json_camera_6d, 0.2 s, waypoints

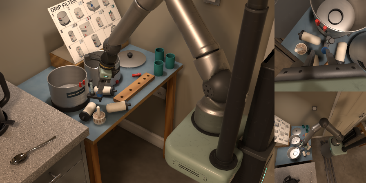R -169 -14 1516, -29 78 55, -14 -61 78, 36. Base. Camera 1809, -1 -79 -61
{"arm": {"position": [-0.169, -0.014, 1.516], "rotation": [-0.946, -0.155, -0.286, -0.138, -0.606, 0.783], "gripper": 0.036}, "base": [0.000, 0.000, 0.000]}

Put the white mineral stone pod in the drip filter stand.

{"arm": {"position": [-0.164, 0.035, 1.453], "rotation": [-0.926, -0.378, -0.001, 0.243, -0.596, 0.765], "gripper": 0.036}, "base": [0.000, 0.000, 0.000]}
